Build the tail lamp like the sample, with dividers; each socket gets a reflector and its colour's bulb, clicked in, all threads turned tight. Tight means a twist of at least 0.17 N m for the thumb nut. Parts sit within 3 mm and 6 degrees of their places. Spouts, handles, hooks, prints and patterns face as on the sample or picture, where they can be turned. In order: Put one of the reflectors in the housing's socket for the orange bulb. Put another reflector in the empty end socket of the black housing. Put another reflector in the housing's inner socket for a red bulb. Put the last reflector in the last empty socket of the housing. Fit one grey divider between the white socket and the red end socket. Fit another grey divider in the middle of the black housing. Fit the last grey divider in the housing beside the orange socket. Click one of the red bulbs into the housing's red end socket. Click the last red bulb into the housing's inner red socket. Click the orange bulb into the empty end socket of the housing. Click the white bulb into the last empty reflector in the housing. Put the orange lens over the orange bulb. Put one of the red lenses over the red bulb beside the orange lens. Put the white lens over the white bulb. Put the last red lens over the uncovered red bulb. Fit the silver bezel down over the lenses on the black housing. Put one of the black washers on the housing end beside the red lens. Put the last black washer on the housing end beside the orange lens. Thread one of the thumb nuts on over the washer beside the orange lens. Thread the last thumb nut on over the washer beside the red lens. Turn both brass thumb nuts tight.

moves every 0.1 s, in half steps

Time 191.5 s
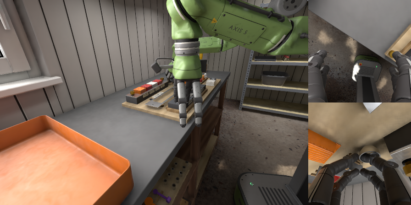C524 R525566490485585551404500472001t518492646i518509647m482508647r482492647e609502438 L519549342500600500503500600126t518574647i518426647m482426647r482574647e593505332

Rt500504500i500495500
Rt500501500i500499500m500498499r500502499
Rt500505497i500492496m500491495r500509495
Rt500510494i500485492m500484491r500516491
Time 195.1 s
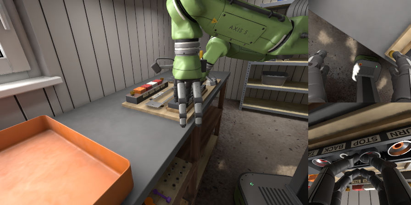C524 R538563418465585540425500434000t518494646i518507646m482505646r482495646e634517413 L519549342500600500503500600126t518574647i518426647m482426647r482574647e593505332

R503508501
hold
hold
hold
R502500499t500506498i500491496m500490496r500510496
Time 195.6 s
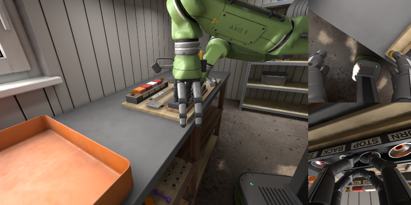C524 R538564418465585540425500434000t518494646i518507646m482505646r482495646e635517413 L519549342500600500503500600126t518574647i518426647m482426647r482574647e593505332

Rt500499500i500499500m500499500r500501500
Ri500501500m500501500r500499500
Rt500499500i500502500m500501500r500499500
R503496501t500499499m500502499r500498499
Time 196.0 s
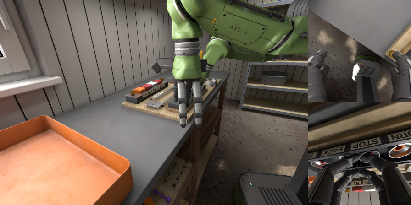C524 R538564418465585540425500434001t518492646i518509646m482507647r482493647e634517413 L519549342500600500503500600126t518574647i518426647m482426647r482574647e593505332

R503492501t500498499i500503499m500502499r500498499
R503484501t500497500i500503500m500503500r500497500
R504474505499498498500i500502500m500503500r500497500
R512460516491490491500m500503500r500497500
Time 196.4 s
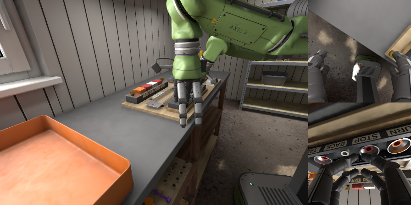C524 R539560418466586538426500433006t518490646i518512646m482510646r482490646e634517414 L519549342500600500503500600126t518574647i518426647m482426647r482574647e593505332

R523452533481476478500t500498500
R541466560469456459500
R552486579462436445500i500501501r500499501e469460555 Le498496501
R560496586467426447500t500499501e468456553
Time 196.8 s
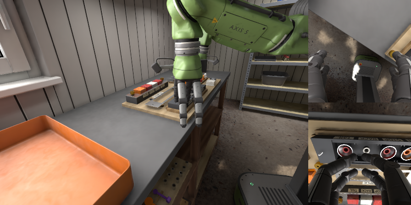C524 R548555431487599508456501410008t518488646i518512646m482512646r482488646e632513422 L519549342500600500503500600126t518574647i518426647m482426647r482574647e593505332

R566496586481422460500m500501501e483462544 Le498494501
R569500582493420477500
R574500579500420491500
R576498579501420497500
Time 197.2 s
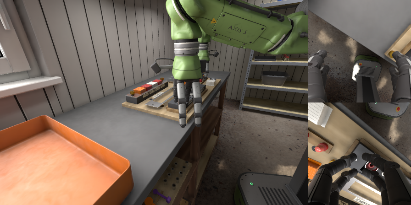C524 R563555449499600499515499401009t518487647i518513647m482513647r482488647e635508429 L519549342501600500503500600126t518574647i518426647m482426647r482574647e593505332

R579498579502422499500
R578500578502422499500
R578502578502422499500
R578502578499422503500
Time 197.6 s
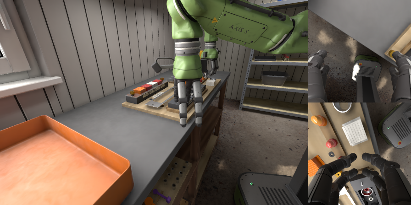C524 R580555466499600499567500426009t518487647i518513647m482513647r482488647e646507431 L519549342500600500503500600126t518574647i518426647m482426647r482574647e593505332

R579500575490422507500
R579500575470424517500
R579502575451426524500
R568510567443436521500
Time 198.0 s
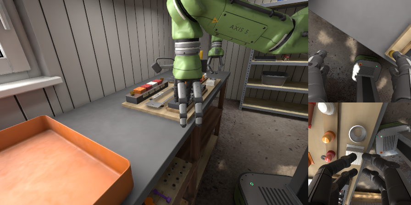C524 R594555479493597475594499467009t518487647i518513647m482513647r482488647e650502438 L519549342500600500503500600126t518574647i518426647m482426647r482574647e593505332

R556518555444448514500
R538522537461466508500
R518524514484484503500
R507518496
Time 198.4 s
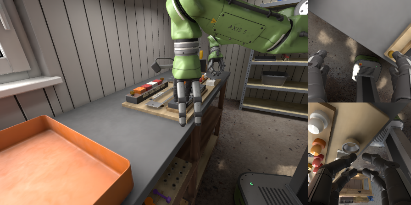C524 R602560488496584446600500493009t518487647i518513647m482513647r482488647e645494455 L519549343500600500503500600126t518574647i518426647m482426647r482574647e593505332

hold
R504498494
hold
hold
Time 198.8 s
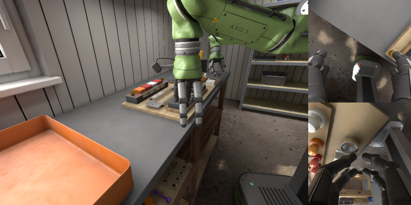C524 R603560487497585447600500493009t518487647i518513647m482513647r482488647e645495455 L519549342500600500503500600126t518574647i518426647m482426647r482574647e593505332

hold
hold
R501500497
hold
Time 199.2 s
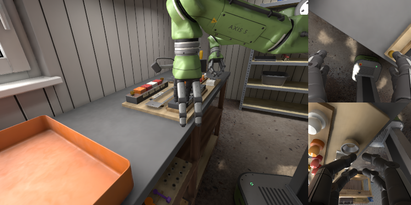C524 R602561487497585447600500493009t518487647i518513647m482513647r482488647e645495455 L519549343500600500503500600126t518574647i518426647m482426647r482574647e593505332

hold
R502498499
hold
R502500499
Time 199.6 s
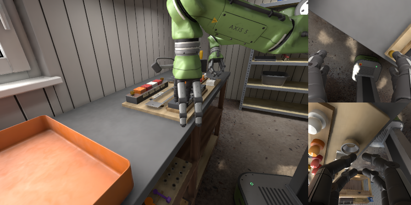C524 R602561487497585447600500493009t518487647i518513647m482513647r482488647e644495455 L519549342500600500503500600126t518574647i518426647m482426647r482574647e593505332

R503506496
R503512496
R501518497
R502520499
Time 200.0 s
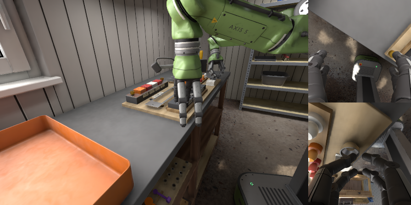C524 R602563487497585447600500493009t518487647i518513647m482513647r482488647e644497455 L519549342500600500503500600126t518574647i518426647m482426647r482574647e593505332

R502518499
R502512499
hold
hold
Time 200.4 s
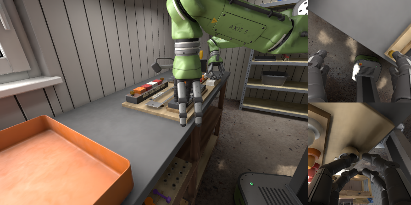C524 R602566487497585447600500493009t518487647i518513647m482513647r482488647e644498456 L519549343500600500503500600126t518574647i518426647m482426647r482574647e593505332

R503498496
hold
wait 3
R503496496
hold
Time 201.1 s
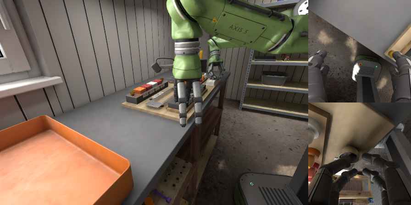C524 R602566487497585447600500493009t518487647i518513647m482513647r482488647e644498455 L519549343500600500503500600126t518574647i518426647m482426647r482574647e593505332

hold
Rt500501500i500499500m500498500r500501500
Rt500506500i500494500m500494500r500506500
hold
Rt500506500i500494500m500494500r500506500
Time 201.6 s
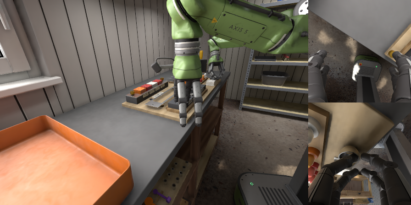C524 R602566487497585447600500493001t518492647i518509647m482509647r482491647e645498455 L519549342500600500503500600126t518574647i518426647m482426647r482574647e593505332

Rt500503499i500496499m500496499r500504499
Rt500507496i500489495m500490495r500510495
Rt500512494i500482491m500483491r500517491
Rt500513493i500480489m500481489r500519489
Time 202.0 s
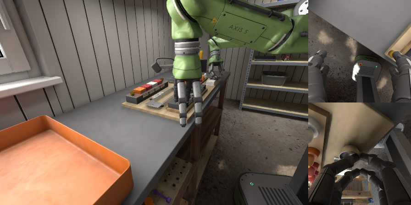C524 R602566487497585447600500493000t518493646i518507647m482506646r482494646e645498455 L519549342500600500503500600126t518574647i518426647m482426647r482574647e593505332

Rt500513493i500480489m500481490r500519490
hold
R501492497
R501480497
R500462496
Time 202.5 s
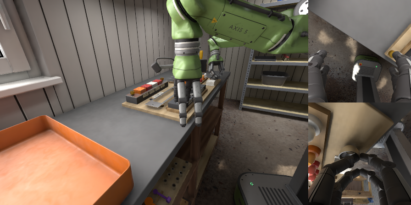C524 R602565487497585447600500493000t518494646i518506646m482505646r482495646e645497455 L519549343500600500503500600126t518574647i518426647m482426647r482574647e593505332

R496440491
R484434477500496500500
R467438456500492500500e487456482 Le498500501
R451456437500484500500
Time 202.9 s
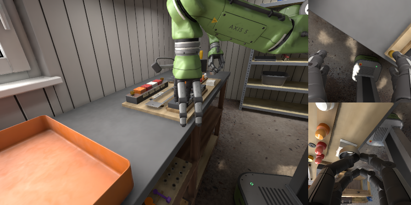C524 R598552482498585448600500496000t518494646i518506646m482505646r482495646e644490452 L519549343500600500503500600126t518574647i518426647m482426647r482574647e593505332

R439478425498478501500
R432494420497476499500
R432498420500476500500
R433498417498476501500
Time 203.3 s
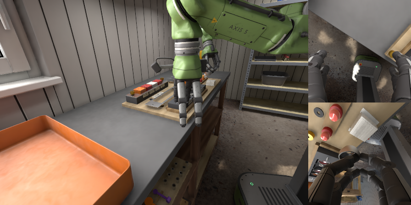C524 R584549465508585448599499514000t518494646i518506646m482505646r482495646e637489446 L519549342500600500503500600126t518574647i518426647m482426647r482574647e593505332

R435498416498476501500
R433498417499478503500
R433498417499478503500
R433498417501476502500
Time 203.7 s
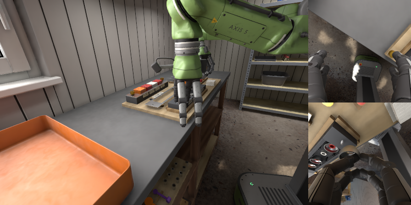C524 R570549447517585450595499531000t518494646i518506646m482505646r482495646e627490442 L519549342500600500503500600126t518574647i518426647m482426647r482574647e593505332

R431498418501476502500
R435502421499478503500
R439510425498478501500
R451528441501484502500
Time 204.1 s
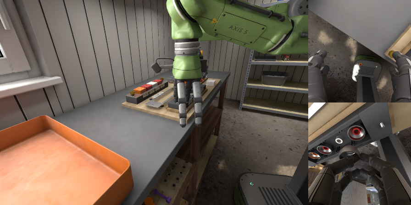C524 R555551430527585454588499548000t518494646i518506646m482505646r482495646e613488437 L519549342500600500503500600126t518574647i518426647m482426647r482574647e593505332

R469544464501492502500
R487546482
R497536495
R503520501
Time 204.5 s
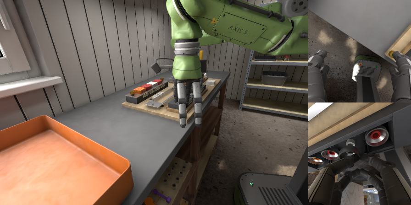C524 R550560424528585455585499552000t518494646i518506646m482505646r482495646e607491435 L519549342500600500503500600126t518574647i518426647m482426647r482574647e593505332

R504506503
hold
hold
hold
hold
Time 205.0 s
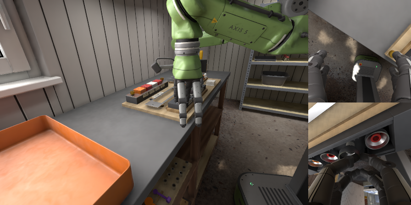C524 R550561424528585455586500551000t518494646i518506646m482505646r482495646e607491435 L519549342500600500503500600126t518574647i518426647m482426647r482574647e593505332

hold
R505498502
hold
hold
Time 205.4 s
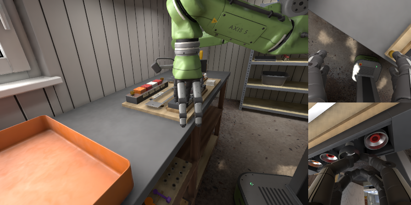C524 R551561425527585455586500551000t518494646i518506646m482505646r482495646e608491435 L519549342500600500503500600126t518574647i518426647m482426647r482574647e593505332

R502500499
R501504497
R502506495
R503508496
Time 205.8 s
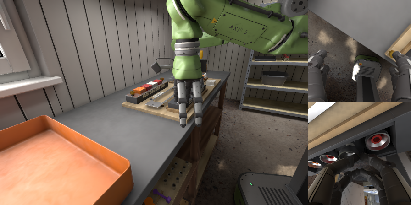C524 R550562424528585455586499552000t518494646i518506646m482505646r482495646e607492435 L519549342500600500503500600126t518574647i518426647m482426647r482574647e593505332

R502510499
R502510499
R504508500
R504504500
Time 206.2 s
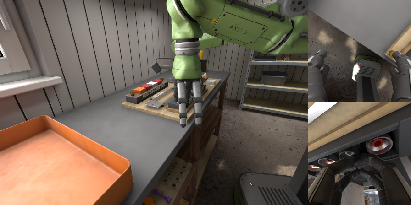C524 R550564424528585455586500551000t518494646i518506646m482505646r482495646e607492435 L519549342500600500503500600126t518574647i518426647m482426647r482574647e593505332

hold
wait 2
Rt500506497i500490495m500490495r500510495
R502500499t500499500i500499500m500499500r500501500
Ri500501500m500501500r500499500
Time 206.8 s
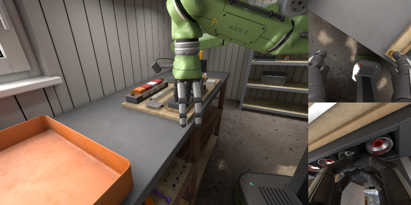C524 R550565424528585455586500551000t518494646i518507647m482506646r482495646e607492435 L519549342500600500503500600126t518574647i518426647m482426647r482574647e593505332

R503498501t500498500i500501500m500501500r500498500
R502496499t500498500i500501499m500501499r500497500
R502492499t500497500i500502500m500502500
R504484498i500502500
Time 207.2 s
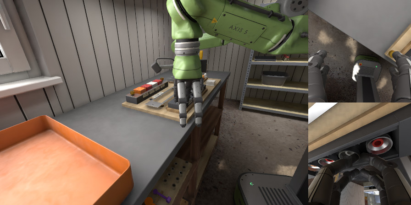C524 R550564424528585455586500551002t518491646i518509646m482508646r482492646e607492435 L519549342500600500503500600126t518574647i518426647m482426647r482574647e593505332

R504472500t500499500r500499500
R504456500m500501500r500498500
R503444501m500501500
R504452498t500499500m500501500
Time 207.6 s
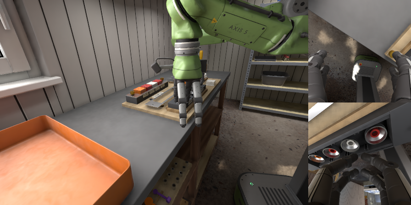C524 R550557424527585455586500551005t518490646i518511647m482509646r482491646e608490435 L519549342500600500503500600126t518574647i518426647m482426647r482574647e593505332

R504468498m500501500
R502484499m500501500
hold
hold
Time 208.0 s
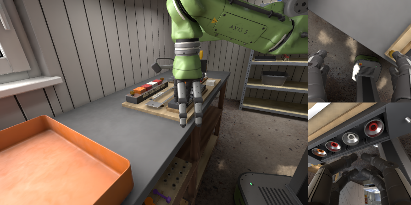C524 R550551424527585455586500551006t518489646i518511647m482511646r482490646e608488435 L519549342500600500503500600126t518574647i518426647m482426647r482574647e593505332

B502499497
B509497489
B518494477
B527491465
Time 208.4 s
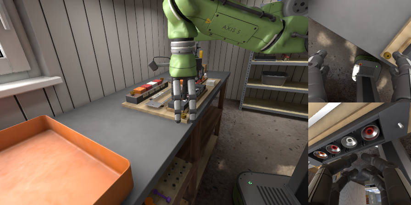C524 R550551429526585454587500548006t518489646i518511647m482511646r482490646e607488439 L515548349500600500507500600126t518574647i518426647m482426647r482574647e588505337

R495504507 B535489454
B541487447
B544485443
B545484441
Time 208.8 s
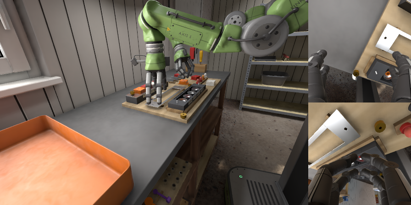C524 R543552458519585451594499534006t518489646i518511647m482511646r482490646e603488458 L497550384501600500522500598126t518574647i518426647m482426647r482574647e569505360

B543484442
B540485446
B535487453
L506494497501500501500 B529490462
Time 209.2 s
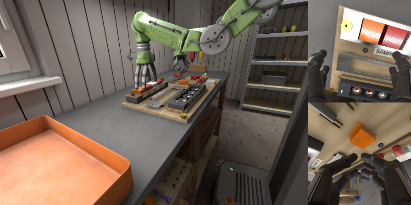C524 R544552489510585448598500519006t518489646i518511647m482511646r482490646e603488478 L486549423500600500538500593126t518574647i518426647m482426647r482574647e553505387

B521493473
B512497485
hold
L503496490
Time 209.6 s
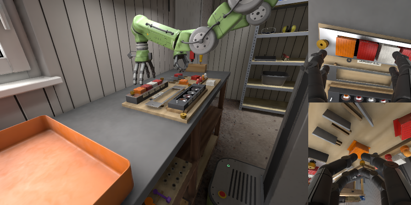C524 R545552499507585447599500513006t518489646i518511647m482511646r482490646e603488485 L484549437500600500543500590126t518574647i518426647m482426647r482574647e549505396

hold
hold
hold
hold
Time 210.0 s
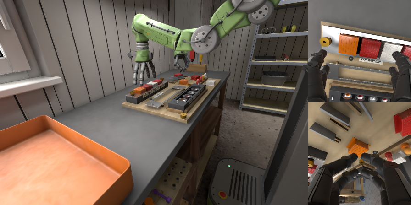C524 R546551497507585448599500513006t518489646i518511647m482511646r482490646e603488485 L484549435500600500543500590126t518574647i518426647m482426647r482574647e548505396

hold
hold
hold
R498498496504494501500t500499500i500502500m500502500r500498500 L500496487500498500500
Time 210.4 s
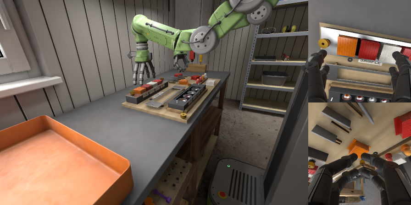C524 R545552498507585447599499513006t518489646i518511647m482511646r482490646e603488485 L484549436500600500543500590126t518574647i518426647m482426647r482574647e549505396

R490500499509486502500 L494496479500496500500
R477504502517474504500 L485498466500492500500
R467510501526462507500 L476500451500488500500
R457510500532450512500 L470500434500484500500
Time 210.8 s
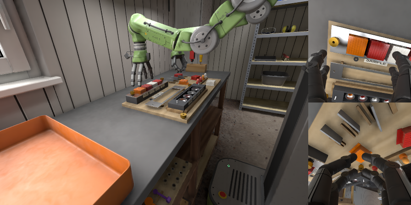C524 R541553499514591460595500532008t518488646i518512647m482512646r482488646e598486483 L481549429500600500537500593126t518574647i518426647m482426647r482574647e547505393

R452512501535442517500 L467498424500482500500
R450512500536440523500 L472496428500484500500
R455512501532440527500 L477498441499486502500
R463514503525448526500 L486498461499490502500
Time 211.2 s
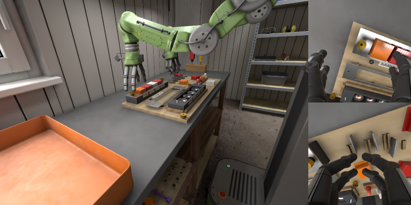C524 R529556500510599490572500570008t518488646i518513647m482513646r482488646e595488475 L474549414500600500525500597126t518574647i518426647m482426647r482574647e544505387

R472520505520460523500 L493496478499494502500
R483522504511476515500 L499496492
R496520502 L501498498
R502512501
